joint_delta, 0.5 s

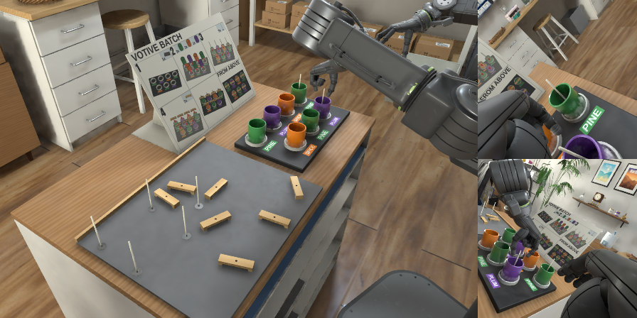R joints 82 72 -84 94 138 -52 -46, 520 -257 187, -3 44 -90, 59 73 34, 81, tips 13 -10 103, 18 89 104, 3 90 105, -11 90 102, -24 88 86. L joints 106 11 -119 93 65 -65 100, 563 -13 108, 0 0 -100, -99 -11 0, 21, tips 12 -16 104, 13 -63 106, 5 -36 62, -8 -34 55, -18 -33 50. Torso joints 634. Base. Camera -129 807 662, 63 -46 -62, -59 -81 1

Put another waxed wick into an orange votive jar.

R502500500501499499503500i500500500 L551548519548534478469501t500500500i500500500m500500500r500500500l500500500 T499 B500500500
